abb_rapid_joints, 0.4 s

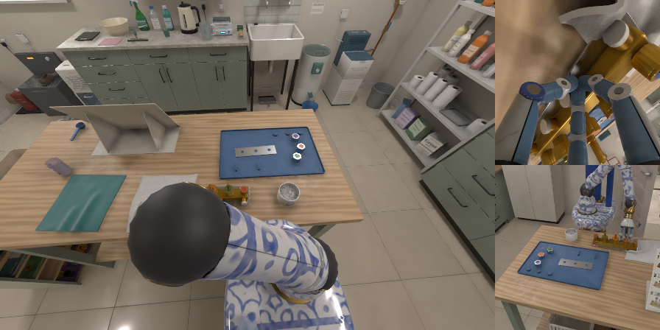R joints -91 32 -25 129 -62 20 130, 320 332 908, 54 1 -84, 84 0 54, 0, tips 0 -8 146, 6 5 146, -7 5 146. Torso joints 573. Base. Head -4 54. Camera 12 146 1588, 59 -4 -81, -7 -100 0
MoveAbsJ [-91.0,32.3,-24.7,128.6,-62.5,20.1,129.9], vmax, fine, tool0;
g_MoveTo 0.0;
Set_thumb [0.0,-7.6,145.7];
Set_index [6.4,4.7,146.4];
Set_middle [-6.8,4.9,146.1];
Set_torso [573.0];
Set_base [0.0,0.0,0.0];
Set_head [-4.0,54.0];

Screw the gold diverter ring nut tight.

MoveAbsJ [-90.6,31.4,-24.3,128.8,-61.9,20.7,128.8], vmax, fine, tool0;
g_MoveTo 21.5;
Set_thumb [0.0,-20.3,146.4];
Set_index [16.8,11.8,147.0];
Set_middle [-18.3,12.5,147.2];
